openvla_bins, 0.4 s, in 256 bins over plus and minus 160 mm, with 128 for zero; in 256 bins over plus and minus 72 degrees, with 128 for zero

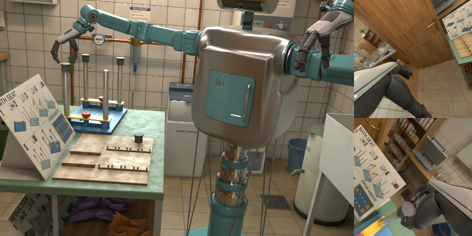R -482 -252 1508, -7 94 33, -96 2 -29, 48, tips 15 15 124, 21 78 126, 4 78 126. L 348 -136 888, -8 94 32, 81 -13 57, 96, tips 15 12 123, 21 -106 124, 4 -106 125. Base. Camera 610, 8 -94 -33

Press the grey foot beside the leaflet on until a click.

143 128 132 128 128 128 130 128 129 128 128 128 128 128 128 128 128 128 128 128 128 128 255 128 128 128 128 128 128 128 128 128 128 128 128
